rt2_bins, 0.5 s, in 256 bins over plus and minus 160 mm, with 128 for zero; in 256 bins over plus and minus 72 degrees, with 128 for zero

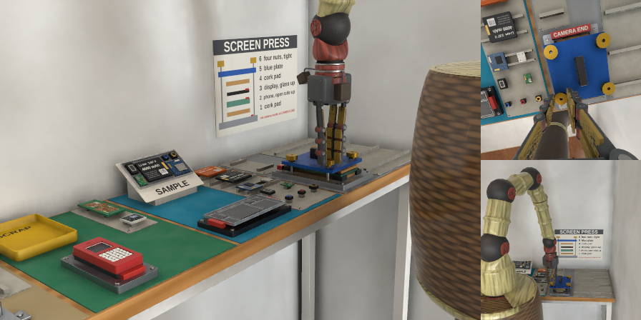R 473 -190 69, 0 0 -100, -22 -97 0, 26. Base. Camera -94 852 366, 60 -76 -25, -79 -61 -2

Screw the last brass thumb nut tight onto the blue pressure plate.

0 131 128 128 128 128 128 216 128 128 128
